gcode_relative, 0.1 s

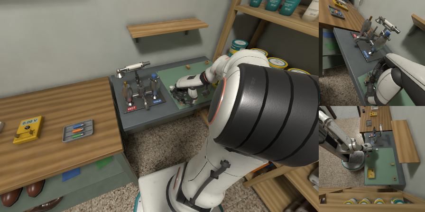R 465 -143 874, 1 2 -100, 79 61 2, 16, tips 24 40 155, 25 92 156, 9 62 106, -14 57 94, -30 56 85. Base. Head -17 49. Camera 15 133 1416, 63 -20 -75, -30 -96 0

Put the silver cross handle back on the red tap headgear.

G91 G1 X0.0 Y0.0 Z0.0 A0.0 B0.0 C0.0 S11.5
M100 (index) 0.2 -1.0 0.0
